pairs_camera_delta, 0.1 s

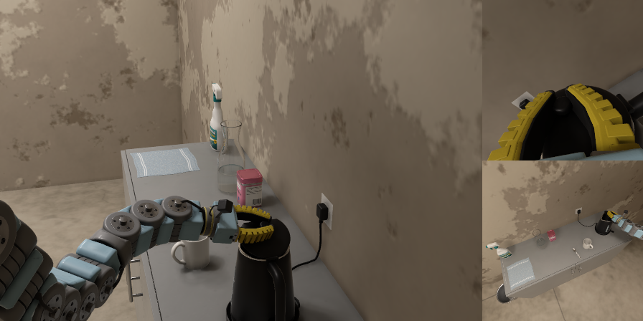R 64 149 1305, 95 10 31, 15 71 -69, 12. Base. Camera 929, 0 -91 -40

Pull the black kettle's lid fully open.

position x=+2 y=-5 z=-11 rotation rx=+9.2 ry=-0.5 rz=+2.4 grip=-4
